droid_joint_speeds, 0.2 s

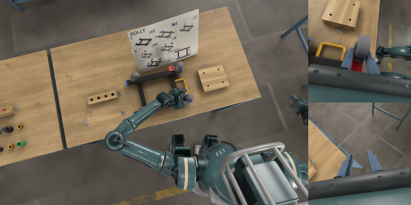R joints 84 100 -72 138 -118 75 62, 393 -421 1060, 64 -25 -73, -36 -93 0, 38. L joints 111 71 -119 124 -64 41 -38, 400 163 985, 18 -67 -72, -96 -26 1, 30. Torso joints 387. Base. Camera 196 344 1990, 17 0 -98, 2 -100 0

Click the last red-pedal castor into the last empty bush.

[0.00, 0.00, 0.00, 0.00, 0.00, 0.00, 0.00, 0.65, -0.11, -0.02, -0.04, -0.01, -0.06, -0.10, -0.04, 1.00, 0.000, 0.000, 0.000, 0.00]
